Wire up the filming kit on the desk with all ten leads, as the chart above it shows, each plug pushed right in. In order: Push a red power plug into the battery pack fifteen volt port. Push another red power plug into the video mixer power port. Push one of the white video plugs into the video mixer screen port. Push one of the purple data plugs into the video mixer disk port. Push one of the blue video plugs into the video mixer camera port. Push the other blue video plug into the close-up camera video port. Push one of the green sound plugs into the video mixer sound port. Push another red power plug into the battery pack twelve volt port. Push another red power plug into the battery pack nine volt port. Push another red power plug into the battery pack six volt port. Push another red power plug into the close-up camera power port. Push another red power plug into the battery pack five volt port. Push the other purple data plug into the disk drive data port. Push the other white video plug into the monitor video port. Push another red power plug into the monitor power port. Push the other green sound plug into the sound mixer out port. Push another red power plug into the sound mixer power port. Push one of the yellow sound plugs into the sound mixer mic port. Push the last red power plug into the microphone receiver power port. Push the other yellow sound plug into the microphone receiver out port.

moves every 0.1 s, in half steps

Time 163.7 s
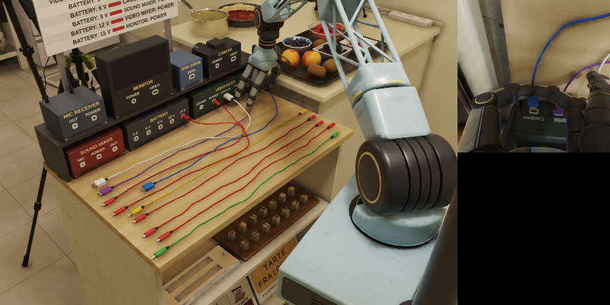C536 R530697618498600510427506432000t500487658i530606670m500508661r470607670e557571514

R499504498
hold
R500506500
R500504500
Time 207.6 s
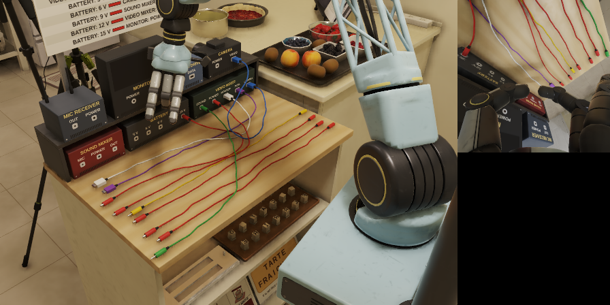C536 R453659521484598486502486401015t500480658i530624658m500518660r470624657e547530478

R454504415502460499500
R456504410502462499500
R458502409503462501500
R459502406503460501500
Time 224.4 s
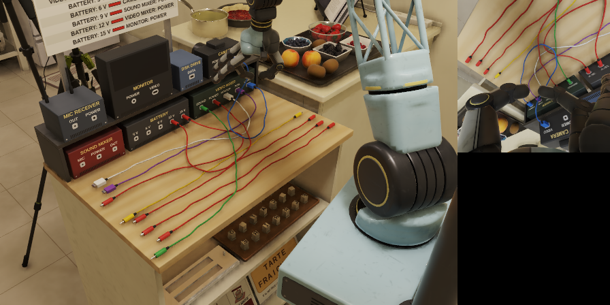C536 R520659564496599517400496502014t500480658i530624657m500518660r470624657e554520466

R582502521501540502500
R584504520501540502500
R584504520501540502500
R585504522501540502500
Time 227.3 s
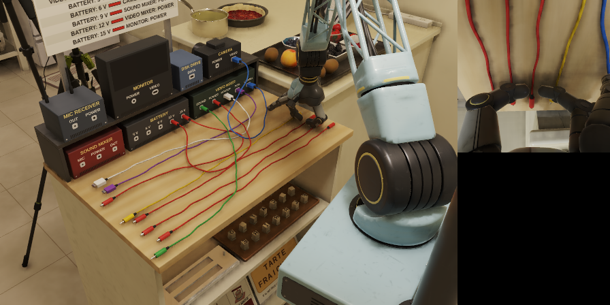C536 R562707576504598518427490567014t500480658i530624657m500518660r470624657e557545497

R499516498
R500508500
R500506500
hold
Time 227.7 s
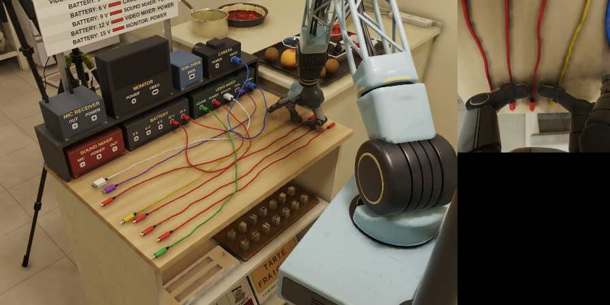C536 R562709576504598518427491567014t500481657i530624657m500518660r470624657e557546498

hold
R507504508
R517504517t500499501
R525504523
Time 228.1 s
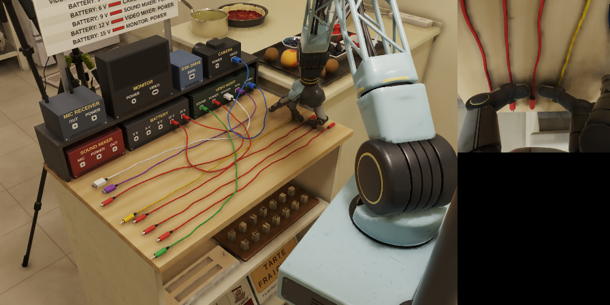C536 R563709578504598518427491568014t500481657i530624657m500518660r470624657e558546498

R525504521
R517504513
Rt500498502
hold
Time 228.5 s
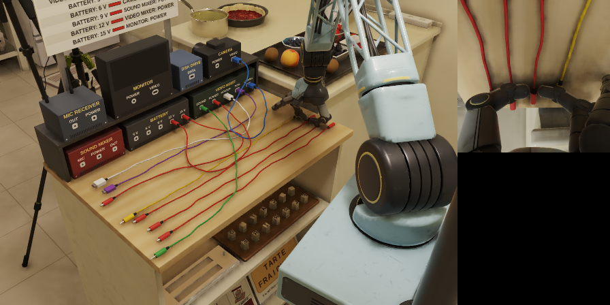C536 R566709580504598518427491568013t500481657i530624657m500518660r470624657e560547500

Rt500500501m500498500
Rt500504501m500495500
hold
Rt500504501m500495500
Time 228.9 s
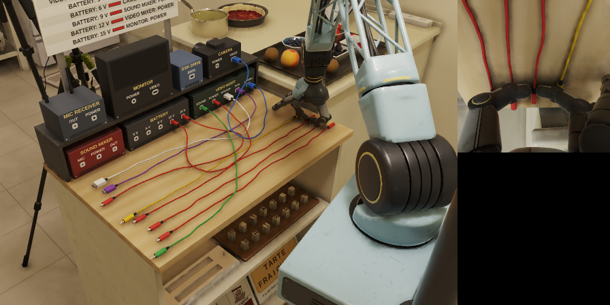C536 R566709580504598518427491568006t500484658i530624657m500513660r470624657e560547500

Rt500504500m500495500
Rm500495500
Rt500501500m500498500
Rt500502499i500498502m500495497r500499501
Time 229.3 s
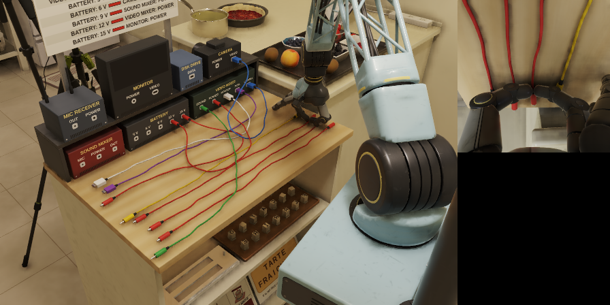C536 R566709580504598518427491567001t500486658i530624657m500510660r470624657e561547500

Rt500506497i500495504m500490494r500496503
Rt500508496i500493506m500486492r500493506
R498502501i500492506m500488493r500492506
R498496501t500508496i500492506m500488493r500492506
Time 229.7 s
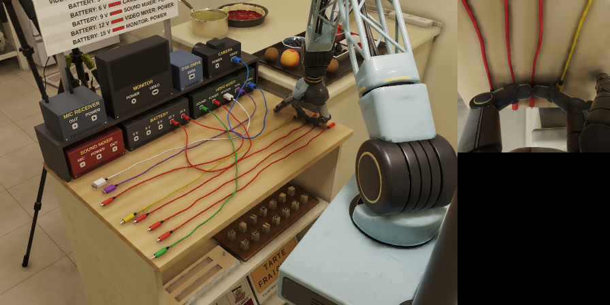C536 R566709580504598518427491567000t500486657i530616663m500508659r470617663e561547500

R498488501t500509495i500492506m500487492r500492506
R497478499i500492505r500492505
R497468497i500492505r500492505
R492458490i500492505r500492505
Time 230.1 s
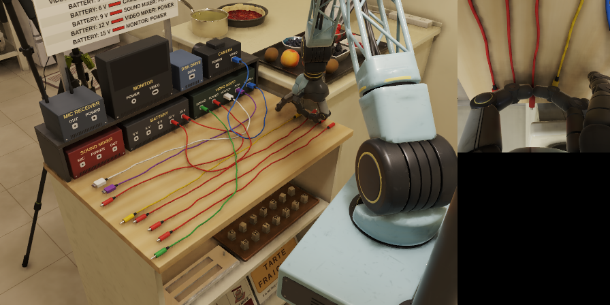C536 R565704580504598518427490567000t500487657i530607670m500508660r470607669e561545497

R488452485i500492505r500494504
R486454484i500492504r500494504
R490462489i500492504r500493504
R491476493i500494503r500493504
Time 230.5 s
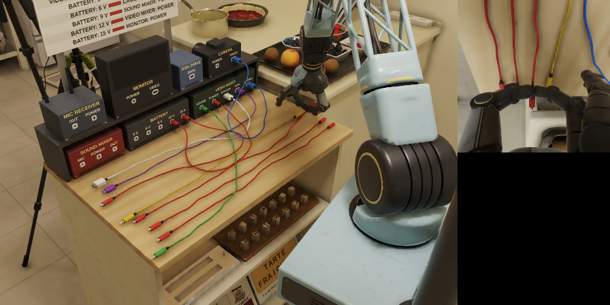C536 R563695577504598519427490567000t500487657i530597675m500508660r470599674e559538491

R495486493
R497494497
hold
hold
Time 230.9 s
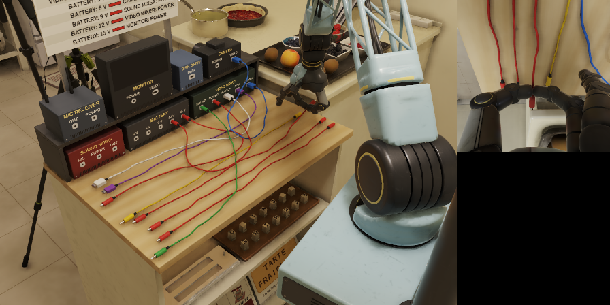C536 R563694577504598518427490567000t500487657i530595676m500508660r470596676e559537490

R499484498
R499464496500496500500
R497440492500488500500
R493426488497478499500
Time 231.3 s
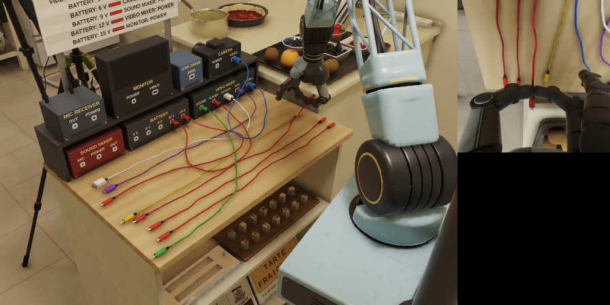C536 R562686576503598518423490563000t500487657i530595676m500508660r470596676e560533486

R484412485496468499500
R472408481495464498500e513454442
R459416476495460498500e505460445
R450428474495460498500
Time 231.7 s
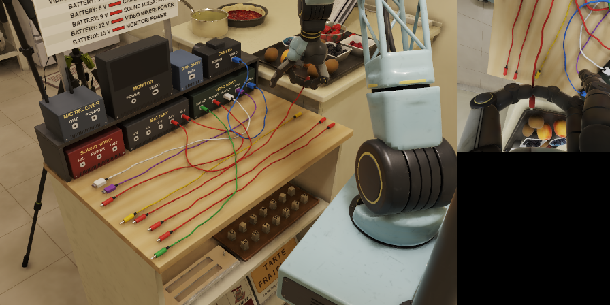C536 R557670572500599517411493544000t500487657i530595676m500508660r470596676e564524475

R445444471495460498500
R441456473495462498500
R436470470497460497500
R435478473497460497500
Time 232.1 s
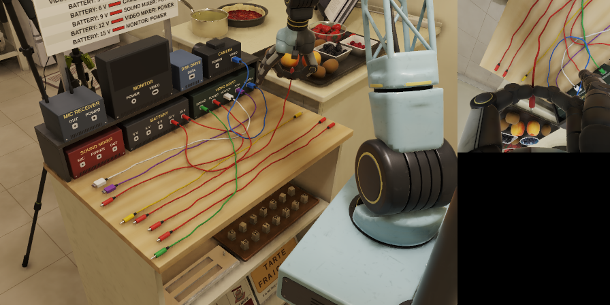C536 R544660565498599514401496514000t500487657i530595676m500508660r470596676e564519467

R434488471497460497500
R430496472497462497500
R430500472497462497500
R430500472497462497500
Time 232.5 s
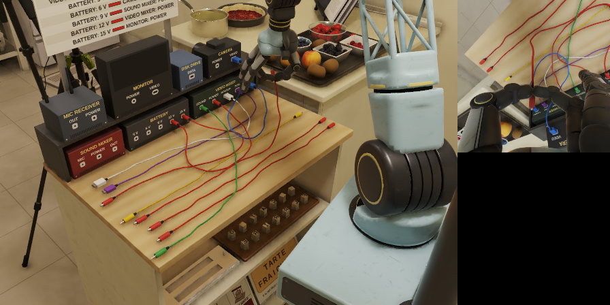C536 R530659559497599511401499486000t500487657i530595676m500508660r470596676e561518465

R428500473497460499500
R426502474499460498500
R425500474499460496500
R423500475499462496500
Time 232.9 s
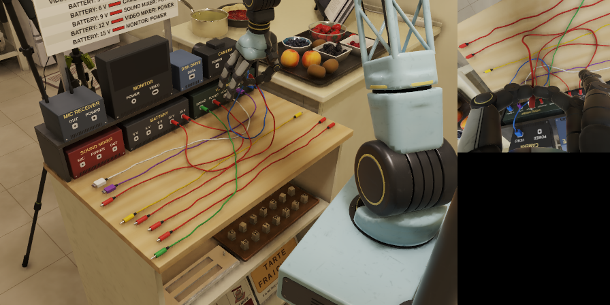C536 R517659554496599510407500462000t500487657i530595676m500508660r470596676e558519465

R421498476499462496500
R418498473499462498500
R412498475501460497500
R408502474501462497500
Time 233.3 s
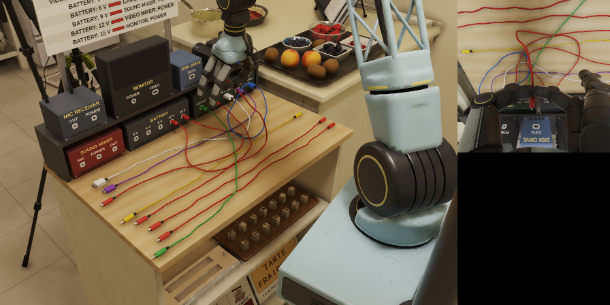C536 R498659548497600509424503435000t500487657i530595676m500508660r470596676e554520466

R401512474499476498500
R397526474
R398544478500498500500
R405560484
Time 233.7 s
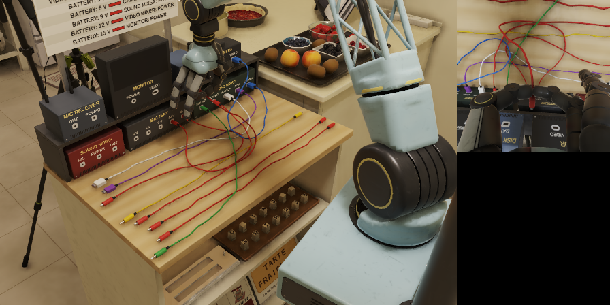C536 R477665542497600508429503430000t500487657i530595676m500508660r470596676e543525469

R417574488
R427586493
R435594498
R444596504
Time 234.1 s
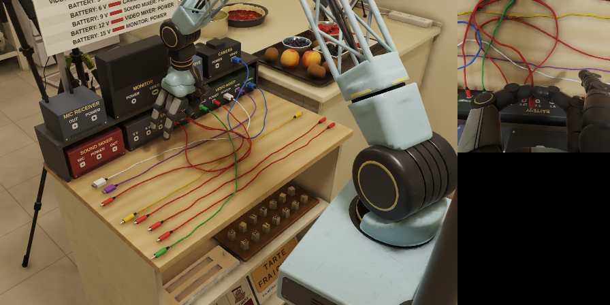C536 R464680541497600507429503430000t500487657i530595676m500508660r470596676e530535477

R458590507
R470578511
R479560512
R485544512
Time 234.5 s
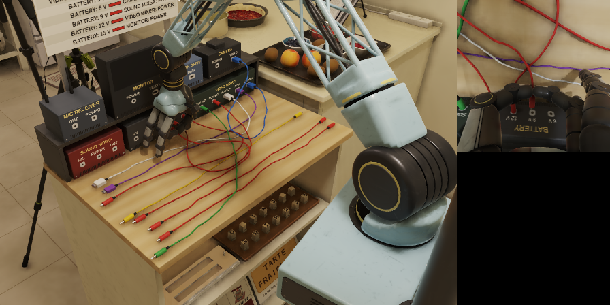C536 R456698543497600507429503430000t500487657i530595676m500508660r470596676e521547483

R492528507
R496516506
hold
R501502502
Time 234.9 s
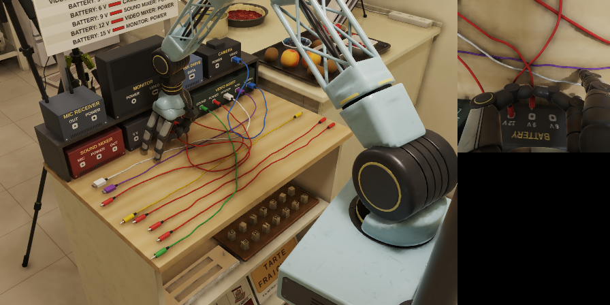C536 R455701544497600508429503430000t500487657i530595676m500508660r470596676e519550485

hold
R500502500
hold
hold
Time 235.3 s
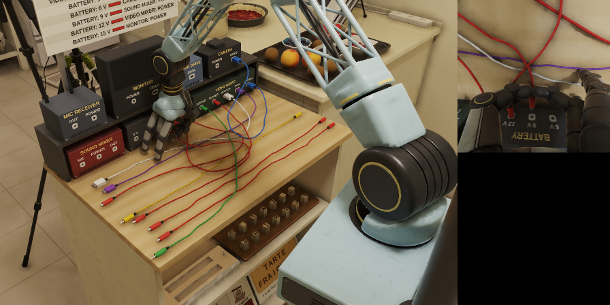C536 R455701544497600508429503430000t500487657i530595676m500508660r470596676e519550485

R493500505
R487502511
R484504514
R484506514
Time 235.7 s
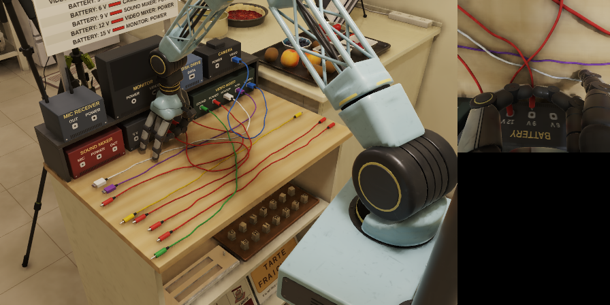C536 R452702546497600508429503430000t500487657i530595676m500508660r470596676e518552486

R483504513502500499500
R484504510
R488504509
R493506509
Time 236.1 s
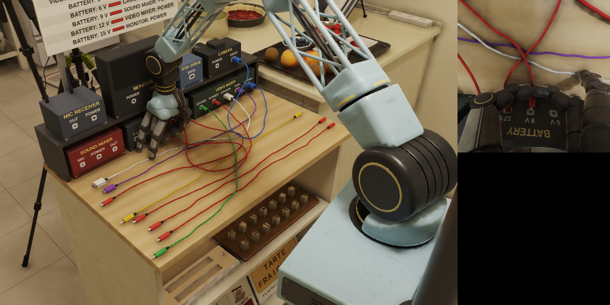C536 R450703548497600508429504430000t500487657i530595676m500508660r470596676e516555487

R493504509
R494502507
R498500505
R498496505503498501500
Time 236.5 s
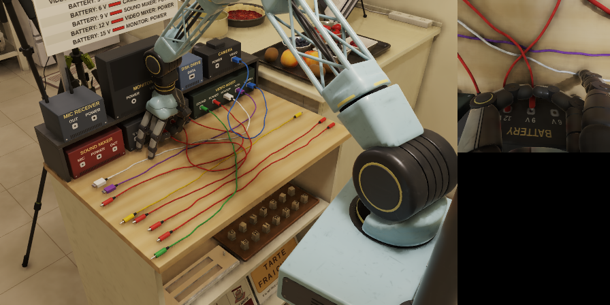C536 R449703549497600508429504430000t500487657i530595676m500508659r470596676e516556488

R498492505503496503500
R499492503503496503500
R499490503503498503500
R496488501503498503500
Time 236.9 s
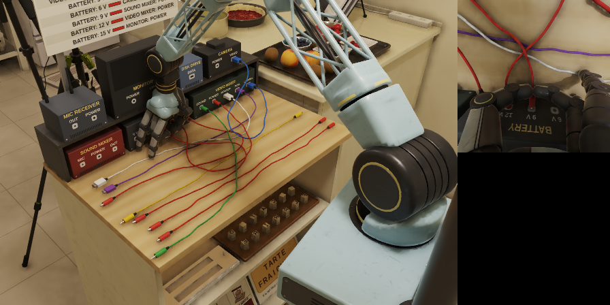C536 R449702550495599510430504428000t500487657i530595676m500508660r470596676e517555488

R496484501503498503500
R497484503503496503500
hold
hold
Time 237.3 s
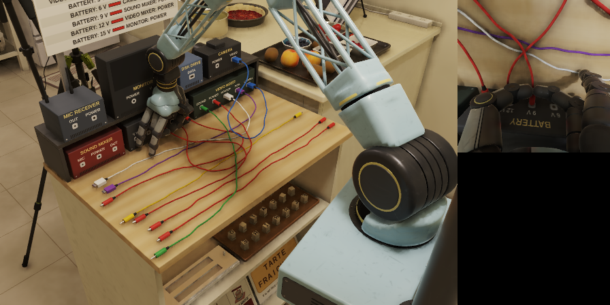C536 R449700550494599511432504427000t500487658i530595676m500508660r470596676e518553487

hold
R493494505503496503500
R488492509507494506500
R485490512507494506500
R483492513504496505500
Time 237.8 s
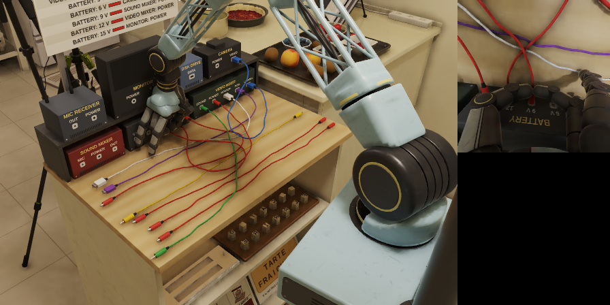C536 R448700551491599513434504425000t500486658i530595676m500508660r470596676e518552487

R487494511
R489494510
hold
hold
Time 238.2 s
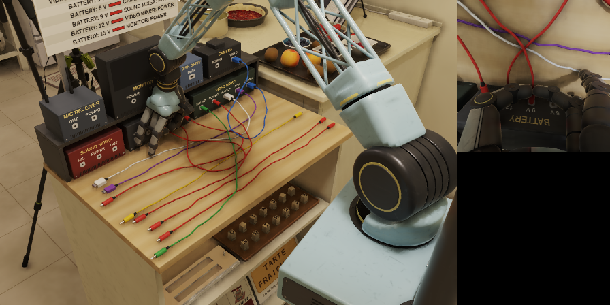C536 R448700551491599513434504425000t500486658i530595676m500508660r470596676e519553487

R493494505
R496494501m500486491r500499500
R497494499t500506496i500508496m500491494r500507497
Rt500499499i500519489m500501498r500517491
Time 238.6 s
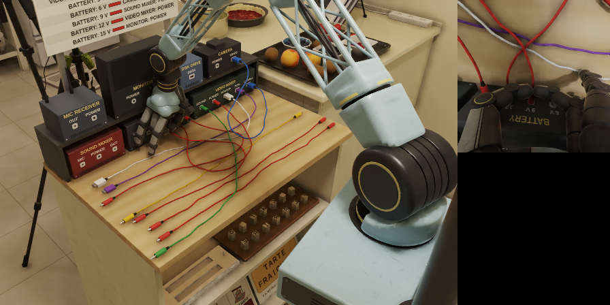C536 R448700551490599514434504425000t500486658i530596676m500508660r470597675e519552487

Rt500495500i500522486m500508500r500521487
Rt500494500i500519487m500510500r500516489
Rt500494500i500512491r500513490
R501498504t500495500i500508494r500509492
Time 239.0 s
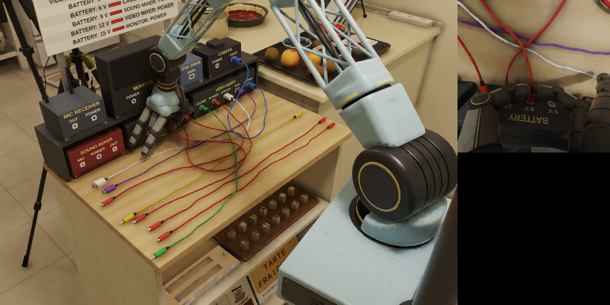C536 R447699551490599514435504425012t500481658i530621660m500517660r470619662e519552487

Rt500497500m500501500
R503498501t500500499
R501492497t500501500
R504482494
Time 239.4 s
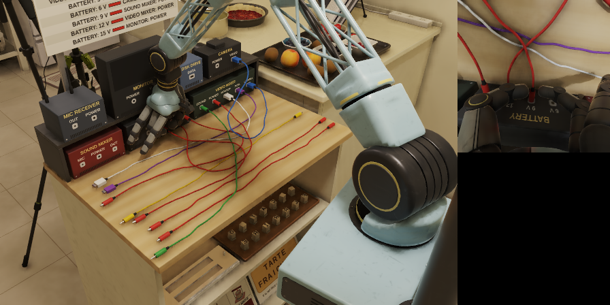C536 R448699551490599514435504425015t500479657i530625657m500518660r470624657e519551487

R509474488
R514468480
R519454472
R522438462
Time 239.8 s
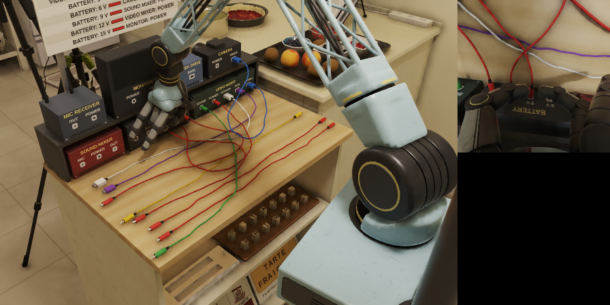C536 R450692547490598514435504424015t500480658i530625657m500518660r470624657e523545483

R522422449498494501500
R519416440498488501500
R513412436497478499500
R509414431496470499500
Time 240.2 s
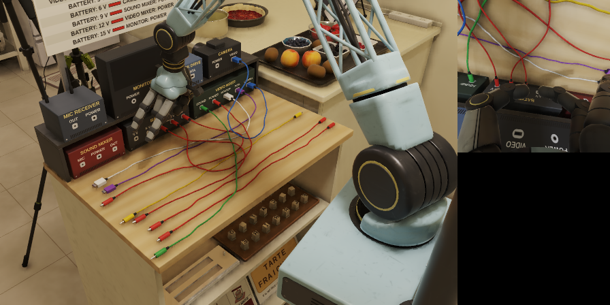C536 R454678538488598514439504421015t500480658i530625657m500518660r470624657e532532473

R505424426494464500500
R504436424494462502500
R502452423496462499500
R502466423496462499500
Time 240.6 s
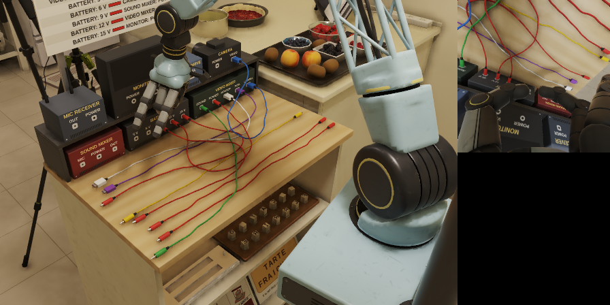C536 R456662520485599508464502407015t500480658i530625657m500518660r470624657e543523465

R502478423494460500500
R504486424494460500500
R502494423494460500500
R499500422494462500500
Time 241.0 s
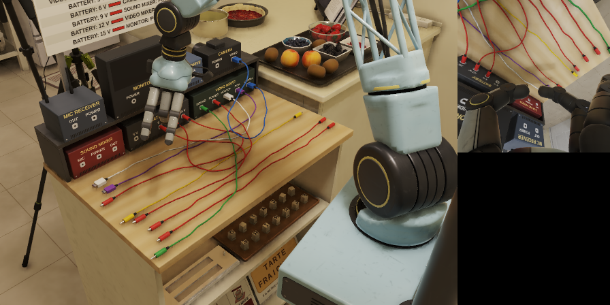C536 R456659507484599502487499401015t500480658i530625657m500518660r470624657e548519461

R500502423494462500500
R500504423496462499500
R497504422496460499500
R496506419495460498500
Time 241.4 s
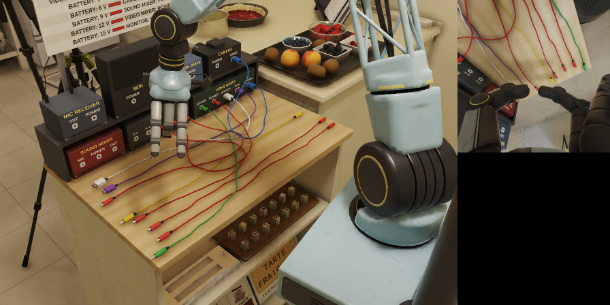C536 R457659491485599495515497401015t500480658i530625657m500518660r470624657e550518460

R496508420495462498500
R496512419495462498500
R493520417496462499500
R491534416496462499500
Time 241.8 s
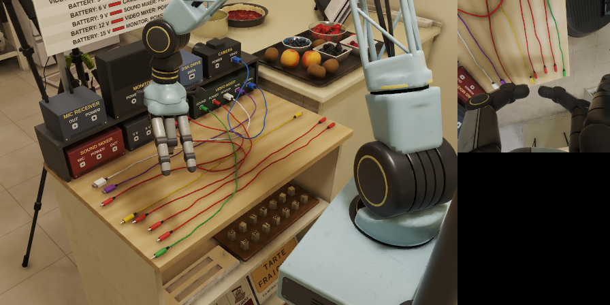C536 R456661474488599488541494409015t500480658i530625657m500518660r470624657e549518460

R491558422495464498500
R489576434497466497500e445536535
R490582455497472497500e440542539
R490576474497478499500
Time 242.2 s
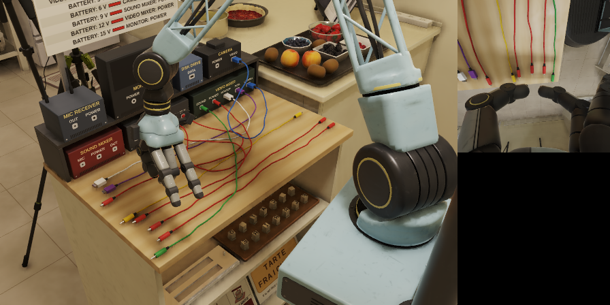C536 R454676458494598484564491424015t500480658i530625657m500518660r470624657e539525467

R494562489498486501500
R497546497500492500500
R498528501
R498516501
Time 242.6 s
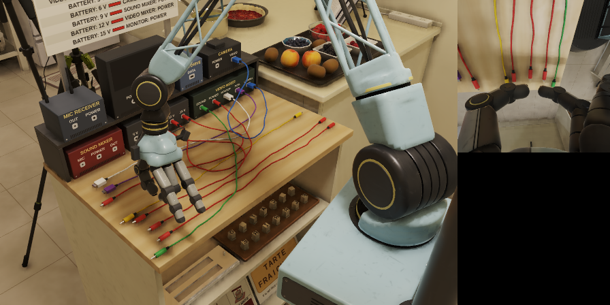C536 R453685456496598482570490429015t500480658i530625657m500518660r470624657e532531472

R498508501
R500504500
hold
hold
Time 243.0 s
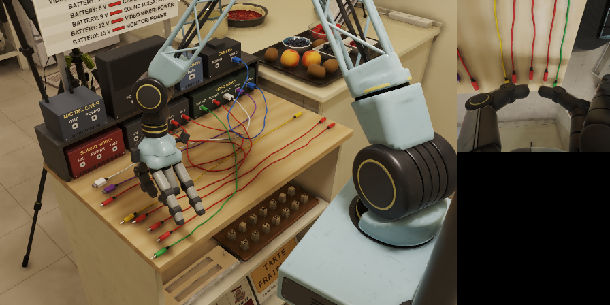C536 R453687457496598483570490429015t500480658i530625657m500518660r470624657e532532473

hold
R500512500
R502530499
R503554501500502500500
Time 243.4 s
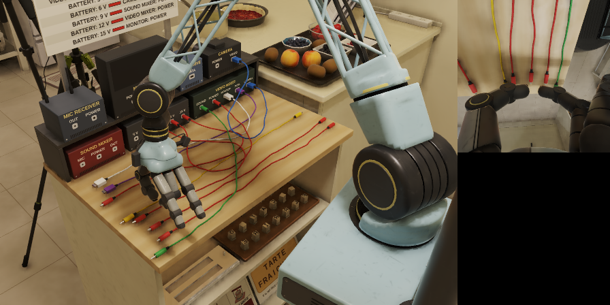C536 R453691457496598483569490429015t500480658i530625657m500518660r470624657e530533474

R503568501
R502568499
R502558499
R502544499
